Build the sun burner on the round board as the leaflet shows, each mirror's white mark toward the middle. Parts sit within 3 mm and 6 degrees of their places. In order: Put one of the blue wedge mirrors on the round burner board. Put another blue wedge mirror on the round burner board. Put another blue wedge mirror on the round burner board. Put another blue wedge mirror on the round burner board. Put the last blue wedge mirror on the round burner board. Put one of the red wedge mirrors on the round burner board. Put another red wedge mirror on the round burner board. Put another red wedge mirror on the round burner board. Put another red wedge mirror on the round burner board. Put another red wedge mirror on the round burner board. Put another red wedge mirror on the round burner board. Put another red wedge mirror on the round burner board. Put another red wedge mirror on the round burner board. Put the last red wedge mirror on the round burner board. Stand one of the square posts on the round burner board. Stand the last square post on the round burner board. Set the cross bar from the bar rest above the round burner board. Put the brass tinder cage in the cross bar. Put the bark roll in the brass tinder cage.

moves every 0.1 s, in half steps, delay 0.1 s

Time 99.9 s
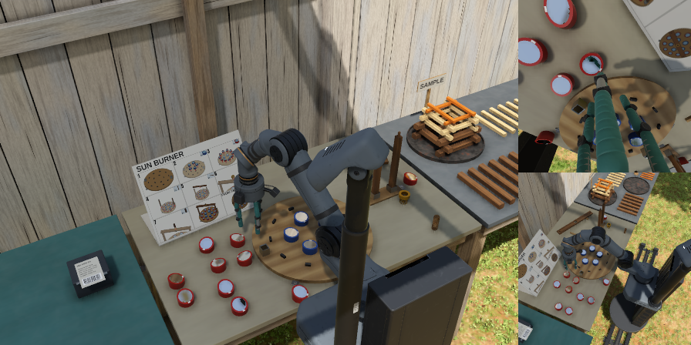C538 R478830604501600500448501586066e511723568

R445512489501460501500
R449518491
R465518492500498500500
R489514497
R501508501
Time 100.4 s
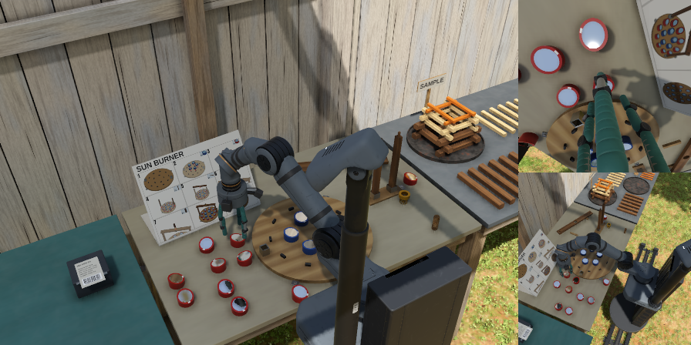C538 R465833602501600500429501570066e502729567

R501504501
hold
hold
hold
hold
R501514499
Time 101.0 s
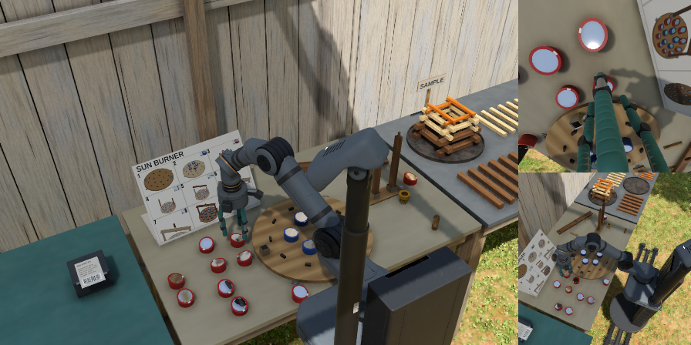C538 R466834602500600500429500571066e501729567

R500528497
R500538497
R500540500
R500534500
R500524500
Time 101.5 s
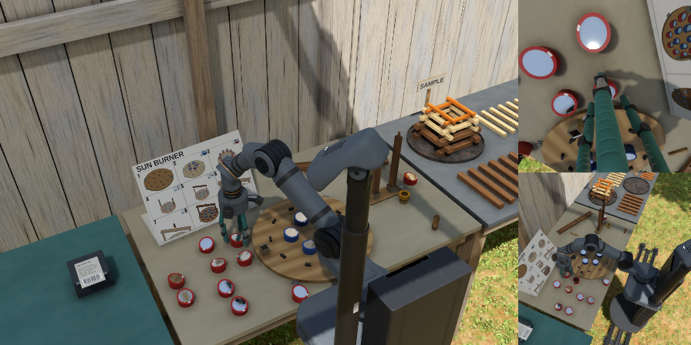C538 R466842601501600500429500571066e500733569

R500514500
hold
hold
R500498500500500503480
hold
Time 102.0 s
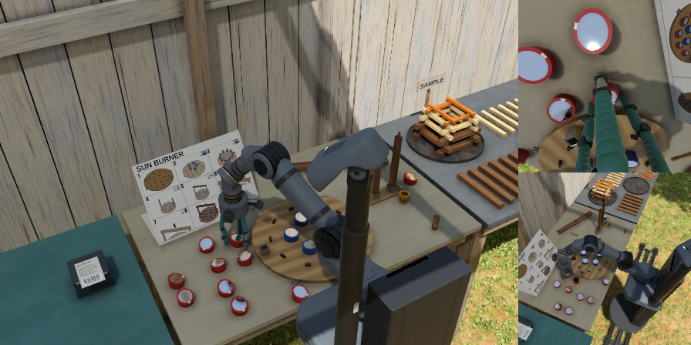C538 R466845601500600500429500571066e499735569

R501500501500500500500
hold
hold
hold
R500502500500502500493
